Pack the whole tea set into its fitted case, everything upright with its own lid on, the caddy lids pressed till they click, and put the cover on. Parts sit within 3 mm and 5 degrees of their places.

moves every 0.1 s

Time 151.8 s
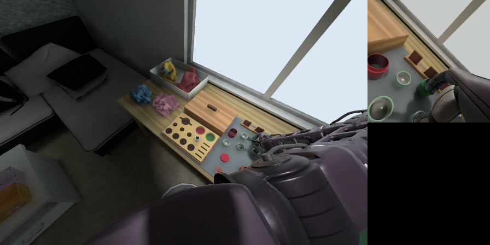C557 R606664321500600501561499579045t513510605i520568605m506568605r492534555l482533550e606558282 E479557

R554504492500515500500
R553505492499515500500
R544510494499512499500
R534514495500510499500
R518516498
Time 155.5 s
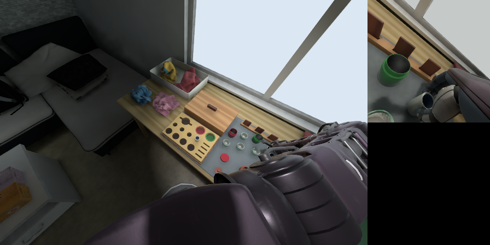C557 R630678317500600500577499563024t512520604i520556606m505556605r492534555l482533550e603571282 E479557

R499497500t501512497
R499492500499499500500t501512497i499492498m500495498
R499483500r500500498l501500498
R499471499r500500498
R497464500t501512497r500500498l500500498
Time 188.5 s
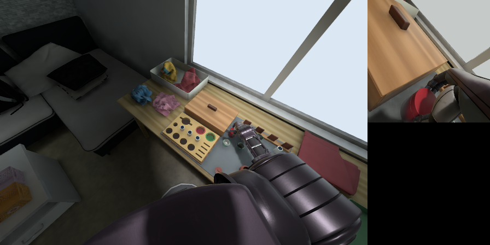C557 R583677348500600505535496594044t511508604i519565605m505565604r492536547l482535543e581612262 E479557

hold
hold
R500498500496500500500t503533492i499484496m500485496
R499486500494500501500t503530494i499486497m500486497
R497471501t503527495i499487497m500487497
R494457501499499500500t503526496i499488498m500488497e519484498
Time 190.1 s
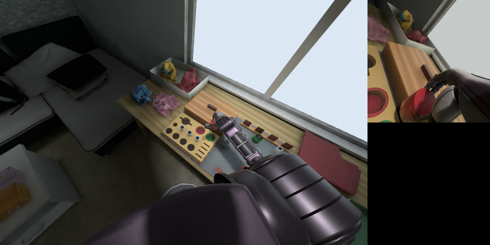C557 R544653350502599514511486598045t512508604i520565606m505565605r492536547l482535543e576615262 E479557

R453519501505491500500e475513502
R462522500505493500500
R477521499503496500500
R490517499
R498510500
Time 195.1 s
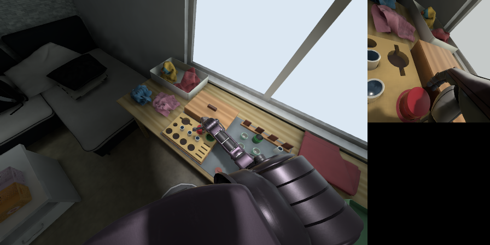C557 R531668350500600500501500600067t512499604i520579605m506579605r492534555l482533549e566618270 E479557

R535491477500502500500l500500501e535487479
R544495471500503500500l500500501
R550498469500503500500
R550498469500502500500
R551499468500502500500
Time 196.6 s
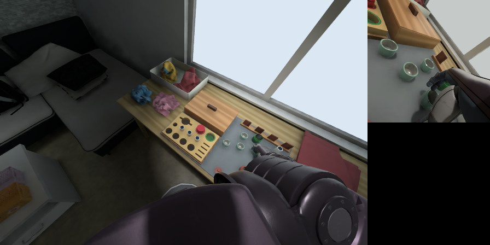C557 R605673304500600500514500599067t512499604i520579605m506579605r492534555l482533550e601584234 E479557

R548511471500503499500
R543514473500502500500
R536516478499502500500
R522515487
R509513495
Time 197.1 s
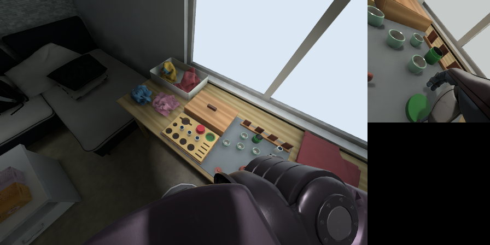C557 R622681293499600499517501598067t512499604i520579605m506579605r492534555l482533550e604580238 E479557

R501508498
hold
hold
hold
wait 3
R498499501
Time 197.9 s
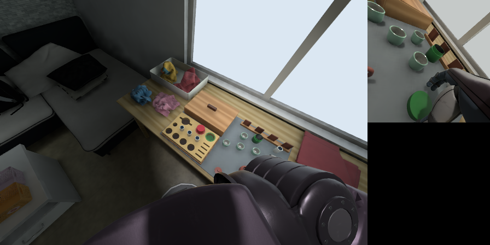C557 R622682293500600499517501598067t512499604i520579605m506579605r492534555l482533550e603582239 E479557

hold
hold
hold
R500501501
R501502501501500499500
R501503501
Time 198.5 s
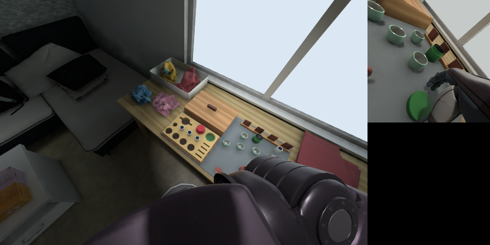C557 R623683293500600500517500598067t512499604i520579605m506579605r492534555l482533550e603583239 E479557

R500504500
R499505500
R499506500
R499506500
R499505501
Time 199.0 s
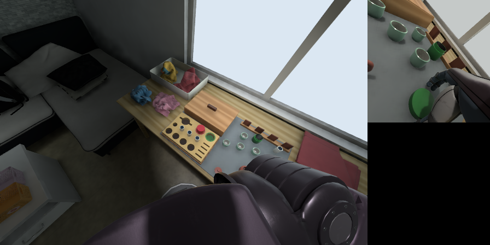C557 R623686293500600500517500598067t512499604i520579605m506579605r492534555l482533550e602585240 E479557

R498504501
hold
hold
R499499500
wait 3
R499499502
R502497508501501498500
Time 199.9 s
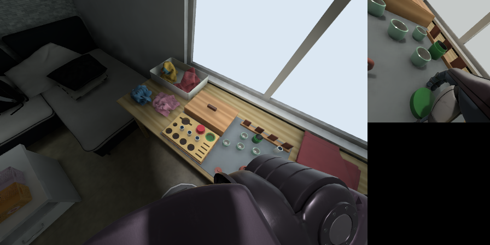C557 R623686294500600500517500598067t512499604i520579605m506579605r492534555l482533550e602586241 E479557

R508491520501502495500
R513484534501503492500
R514478546501504491500
R511472552499503493500e502500518
R504468552497501497500e501500518
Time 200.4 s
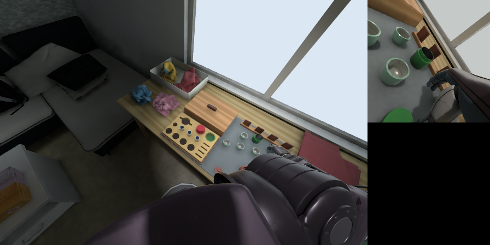C557 R630679310512599501522496597067t512499604i520579605m506579605r492534555l482533550e602586246 E479557

R493463552496496502500e502499519
R483460549497491505500e502497519
R478461543499487507500e502496517
R476463535501486508500e502496514
R479471525502488507500e501498510
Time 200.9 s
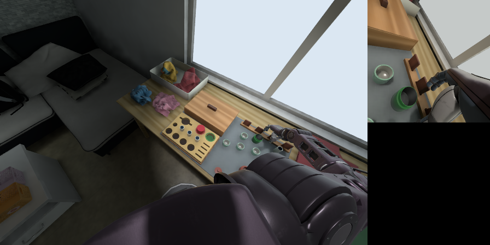C557 R623660333504600499508501600067t512499604i520579605m506579605r492534555l482533550e603585254 E479557

R486481515501492504500e500499506
R493492506
hold
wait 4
R499499499
hold
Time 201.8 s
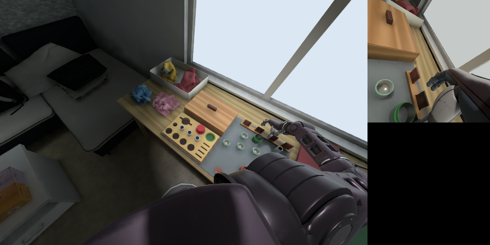C557 R620656336500600500501500600067t512499604i520579605m506579605r492534555l482533550e604585255 E479557

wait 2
R499500500t500505500i500494500m500495500
hold
Rt500505500i500494500
Rt500505500i500494500m500495500
Rt500505500i500494500m500495500
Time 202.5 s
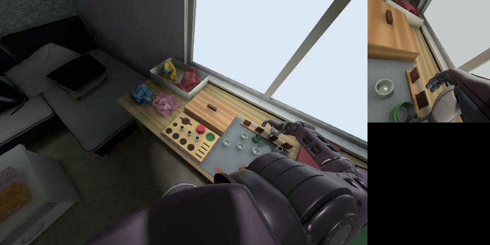C557 R620656336500600500501500600055t512505604i520572605m506573605r492534555l482533550e604585255 E479557

Rt500505500i500495500m500495500
Rt500505500i500495500m500495500
Rt500505500i500495500m500495500
Rt500504500i500495500m500495500
Rt500504500i500496500m500494500
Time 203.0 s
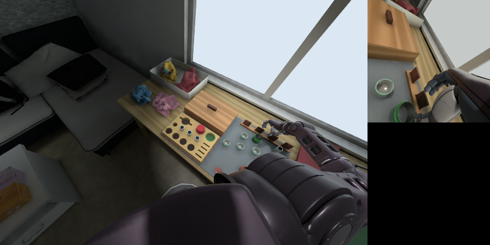C557 R620656336500600500501500600040t512512604i520563605m506565606r492534555l482533550e604585255 E479557

Rt500504500i500496500m500494500
Rt500504500i500496500m500494500
Rt500504500i500496500m500494500
Rt500504500i500496500m500494500
Rt500504500i500496500m500494500
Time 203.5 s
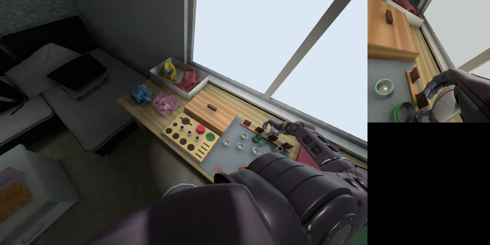C557 R620656336500600500501500600027t512518604i520557605m506556606r492534555l482533550e604585255 E479557

Rt500505500i500496500m500494500
Rt500505500i500496500m500494500
Rt500505500i500496500m500494500
Rt500505500i500496500m500494499
Rt500505500i500496500m500494499
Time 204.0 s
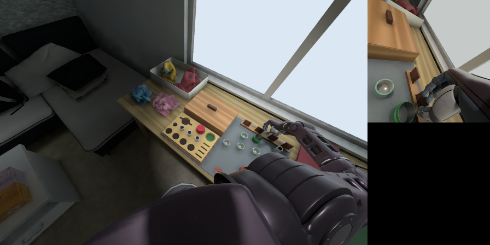C557 R620656336500600500501500600013t513524605i520551605m506547606r492534555l482533550e604585255 E479557

Rt500505500i500496500m500494500
Rt500505500i500496500
Rt500505500i500495500
Rt500505500i500495500
R498501499502500500500t500505500i500495500
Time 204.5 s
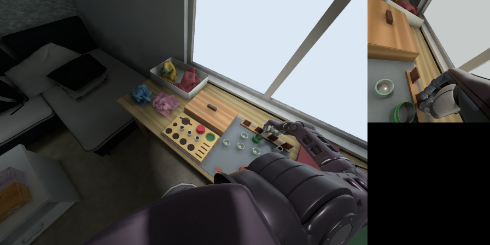C557 R620656336500600500501500600000t513531605i520545605m506541606r492534555l482533550e604585255 E479557

R498505497508500500500t500505500
R498513496513499500500t500504499i500498499m499498499
R499524494516500500500t501510496i499495498m499495497r500500498l500500498
R499532495515500500500t500507497i499497499m499497498l501500498
R498531497510500500500t500505499m500498499r500500497
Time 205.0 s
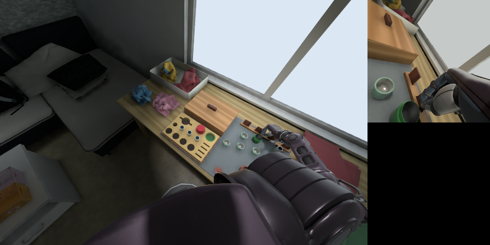C557 R620664335500598519501481598000t513535604i520542605m505541605r492534554l482533549e595597250 E479557

R497523500t500504499l501500498
R498511500r500500498
Rr500501498l500501499
hold
R499499500i500498499
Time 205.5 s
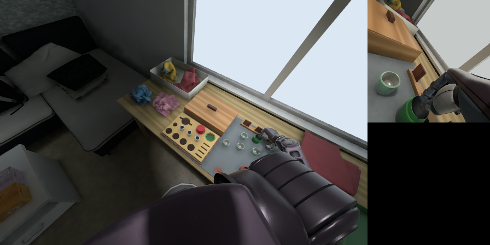C557 R619670335500597523500477597000t513535605i520542605m505542605r492535551l482533547e590603252 E479557

hold
hold
hold
R499499495498500499500t500503499i499499500m500499499
R500498488496500499500t500492501i502510502m500511501r500500501l500500501
R501499475494500500500t500475501i502526502m501523502r500499503
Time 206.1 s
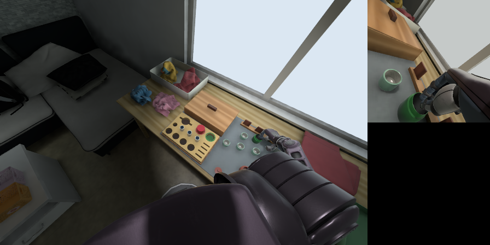C557 R620670332500598519500481598002t513532605i521546606m506546606r492535552l482534547e592602250 E479557

R502501464494500500500t500468501i500534500m501532501r500499504
R503505455494500500500t500472499i499523499m499523499r500499503l500500501
R504508450495500500500i498515498m499517498l500500501
R504511448495500500500l500500501
R503513449494500500500l500500501
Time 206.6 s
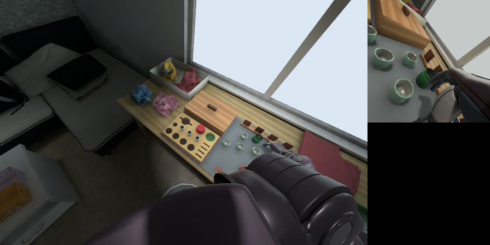C557 R622674308500599510500490599065t513501605i520578606m505578606r492534555l482534549e592599235 E479557

R503516454494500500500
R502517464494500500500e495500489
R501517478494500500500l500499501e499501500
R500514490494500499500
R499508498
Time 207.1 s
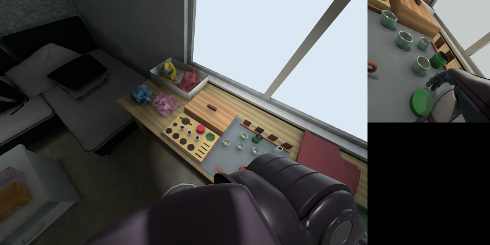C557 R623682295501600500500500600066t513500604i520578606m505578605r492534555l482533550e590599231 E479557

hold
R499500501
hold
hold
R499496502500500501500
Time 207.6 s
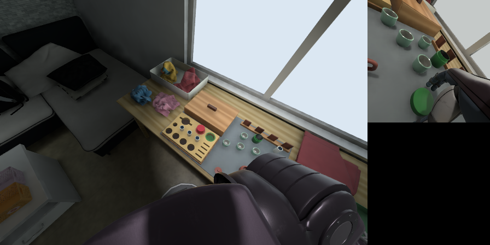C557 R623682295501600500500500600066t513500604i520578606m505578605r492534555l482533550e590599231 E479557

R500493503
R501494506
R502497507
R501502506
R500505503
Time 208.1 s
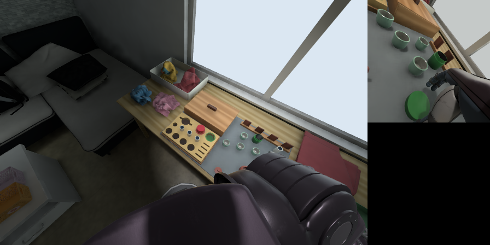C557 R624681297500600500500500600066t513500604i520578606m505578605r492534555l482533550e591599233 E479557

R499504501
hold
hold
R499500501
R499502501
R498504501
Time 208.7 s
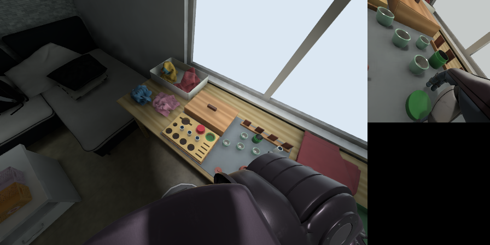C557 R624682297500600500501500600066t513500604i520578606m505578605r492534555l482533550e590600234 E479557

R498505500
R498505501
R499506501
R499506500
R499506500
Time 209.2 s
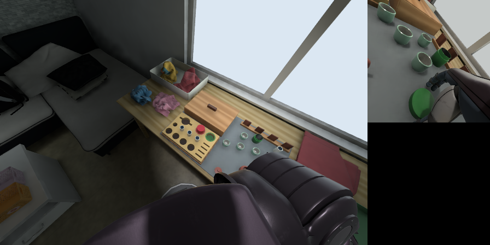C557 R624686297500600500500500600066t513500604i520578606m505578605r492534555l482533550e589602236 E479557

R498504500
hold
hold
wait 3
R500499501
hold
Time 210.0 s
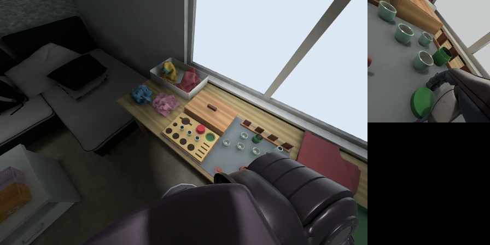C557 R624686297500600500500500600066t513500604i520578606m505578605r492534555l482533550e588603237 E479557

hold
R499499501
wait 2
Rt500505500i500496500m500495500
hold
Rt500505500m500495500
Rt500505500i500496500m500495500
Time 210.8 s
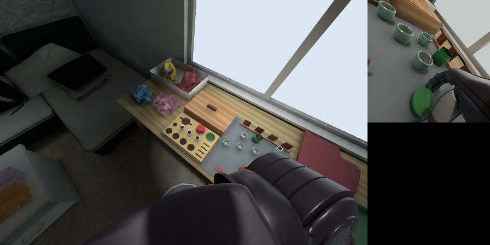C557 R624686298500600500500500600057t513505604i520575606m505573605r492534555l482533550e588603237 E479557

Rt500505500m500495500
Rt500505500i500496500m500495500
Rt500505500i500496500m500495500
Rt499500500i500496500m500498500
Rt500499500i500496500m500500499
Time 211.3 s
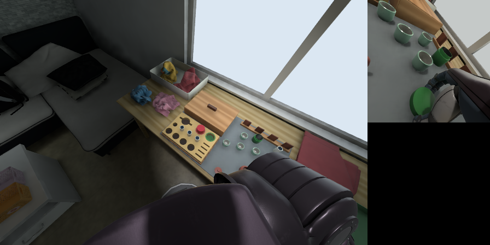C557 R624686298500600500500500600049t512508604i520569606m505569606r492534555l482533550e588603237 E479557

Rt500501500i500501500m500499500
Rt501509499i500498499m500496499
Rt501517499i499495500m500492499r500500498l501500498
Rt501520497i499491499m500490498
Rt501518498r500500497
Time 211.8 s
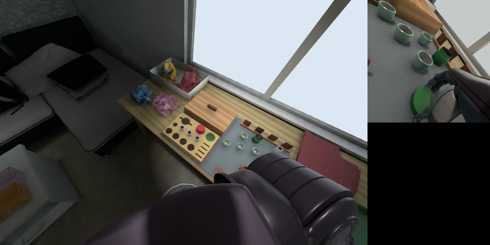C557 R624686298500600500500500600046t513511604i520569605m505568605r492533554l482533548e588603237 E479557

R499496501501500500500t501518497i499490499m500488498l501500498
R499489501503500499500r500500498
R498481508505500499500t501519497m500489498r500500498l500500498
R496475520506500500500
R494472535507500500500r500500498l500500498
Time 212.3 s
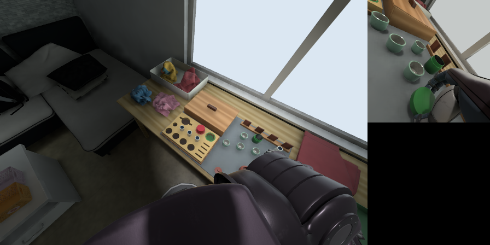C557 R624679303500600507500493600045t513510604i520568605m505568605r492533551l482533546e589601234 E479557

R493473545507500500500
R492475552507500500500r500500498l500501498e511494522
R492478554507500500500
R493483550507500500500
R493489544507500500500t500519497r499501499l500501499
